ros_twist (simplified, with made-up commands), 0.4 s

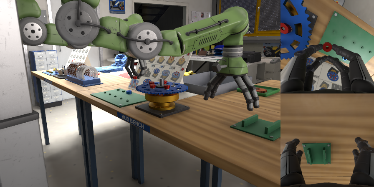R 459 -402 961, 0 -1 -100, 16 99 -1, 126, tips 19 -81 143, 18 80 143, -18 81 143, -18 -81 143. L 539 110 987, -1 0 -100, -28 96 1, 20, tips 18 18 146, 18 -18 146, -18 -5 146, -18 6 145. Base. Camera -272 -695 1183, 70 67 -25, 69 -72 -3

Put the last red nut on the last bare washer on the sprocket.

right_twist: {linear: {x: 0.000, y: -0.001, z: 0.000}, angular: {x: 0.00, y: 0.00, z: 0.00}}
right_gripper: {position: 0.126}
right_thumb: {thumb_x: 0.000, thumb_y: 0.000, thumb_z: 0.000}
right_index: {index_x: 0.000, index_y: 0.000, index_z: 0.000}
right_middle: {middle_x: 0.000, middle_y: 0.000, middle_z: 0.000}
right_ring: {ring_x: 0.000, ring_y: 0.000, ring_z: 0.000}
left_twist: {linear: {x: 0.038, y: -0.220, z: 0.067}, angular: {x: 0.00, y: -0.02, z: -0.50}}
left_gripper: {position: 0.005}
left_thumb: {thumb_x: 0.000, thumb_y: 0.000, thumb_z: 0.000}
left_index: {index_x: 0.000, index_y: 0.000, index_z: 0.000}
left_middle: {middle_x: 0.000, middle_y: 0.000, middle_z: 0.000}
left_ring: {ring_x: 0.000, ring_y: 0.000, ring_z: 0.000}
cmd_vel: {linear: {x: 0.000, y: 0.000}, angular: {z: 0.000}}
